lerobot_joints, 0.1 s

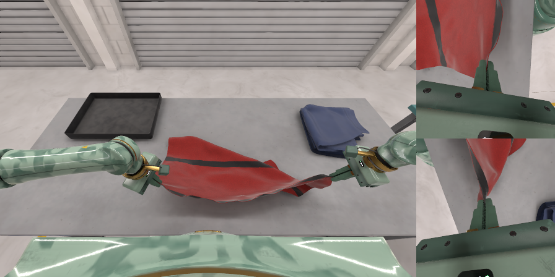R joints 24 87 -53 107 109 -64 -59, 317 -431 969, 4 25 -97, 100 1 5, 3. L joints 56 54 -90 126 79 -82 -13, 305 174 952, 5 -17 -98, -92 37 -11, 2. Torso joints 466. Base. Head 0 54. Camera 103 0 1493, 58 0 -81, 0 -100 0
{"right_j1.pos": 24.2, "right_j2.pos": 86.7, "right_j3.pos": -53.1, "right_j4.pos": 107.2, "right_j5.pos": 108.8, "right_j6.pos": -63.7, "right_j7.pos": -58.8, "right_grip.pos": 2, "left_j1.pos": 56.2, "left_j2.pos": 53.8, "left_j3.pos": -89.9, "left_j4.pos": 126.4, "left_j5.pos": 78.6, "left_j6.pos": -82.3, "left_j7.pos": -12.8, "left_grip.pos": 2, "t1.pos": 465.5, "forward.pos": 0.0, "left.pos": 0.0, "turn_left.pos": 0.0, "pan.pos": -0.1, "tilt.pos": 54.3}

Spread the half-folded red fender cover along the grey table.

{"right_j1.pos": 24.3, "right_j2.pos": 86.1, "right_j3.pos": -53.0, "right_j4.pos": 109.6, "right_j5.pos": 106.6, "right_j6.pos": -64.0, "right_j7.pos": -55.2, "right_grip.pos": 0, "left_j1.pos": 55.8, "left_j2.pos": 56.6, "left_j3.pos": -89.6, "left_j4.pos": 126.7, "left_j5.pos": 78.7, "left_j6.pos": -80.8, "left_j7.pos": -15.6, "left_grip.pos": 0, "t1.pos": 465.5, "forward.pos": 1.9, "left.pos": -14.3, "turn_left.pos": 0.0, "pan.pos": 0.1, "tilt.pos": 54.3}
